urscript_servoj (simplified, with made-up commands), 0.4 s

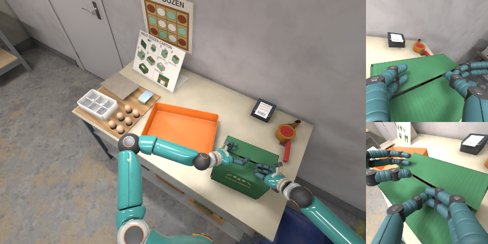R joints 94 87 -58 124 85 -43 125, 536 -127 215, 52 57 -63, 60 -77 -20, 0, tips 0 -5 144, 12 5 145, -12 3 144. L joints 118 62 -86 121 -145 39 4, 571 -36 236, 66 -63 -41, -57 -78 27, 74, tips 0 45 146, 12 -47 147, -12 -46 147. Torso joints 405. Base. Camera 75 44 1117, 52 23 -83, 39 -92 -1
right: servoj([1.6347, 1.5118, -1.0096, 2.1701, 1.4796, -0.7435, 2.1884])
right: rq_move(255)
right: set_thumb([0.000, -0.005, 0.144])
right: set_index([0.012, 0.005, 0.145])
right: set_middle([-0.012, 0.003, 0.144])
left: servoj([2.0584, 1.0897, -1.4960, 2.1037, -2.5356, 0.6878, 0.0686])
left: rq_move(105)
left: set_thumb([0.000, 0.045, 0.146])
left: set_index([0.012, -0.047, 0.147])
left: set_middle([-0.012, -0.046, 0.147])
set_torso([0.405])
set_base([0.000, 0.000, 0.0000])

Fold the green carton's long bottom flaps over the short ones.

right: servoj([1.6361, 1.5066, -1.0123, 2.1665, 1.4777, -0.7481, 2.1888])
right: set_thumb([0.000, -0.004, 0.143])
right: set_middle([-0.012, 0.006, 0.146])
left: servoj([2.0553, 1.0880, -1.5208, 2.1050, -2.5730, 0.6753, 0.1093])
left: rq_move(53)
left: set_thumb([0.000, 0.056, 0.145])
left: set_index([0.012, -0.056, 0.146])
left: set_middle([-0.012, -0.065, 0.144])
set_torso([0.404])
set_base([0.000, 0.000, 0.0001])
